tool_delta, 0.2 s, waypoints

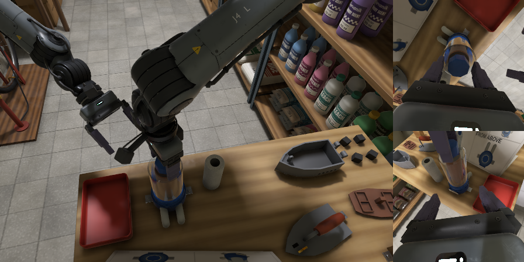R -172 534 380, 63 58 -52, -64 0 -77, 94. L -58 513 293, 0 100 0, -58 0 81, 66. Base. Camera 710, 3 79 61, 100 -4 0

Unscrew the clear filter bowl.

R500500500 L500500499500500500460 B500500500
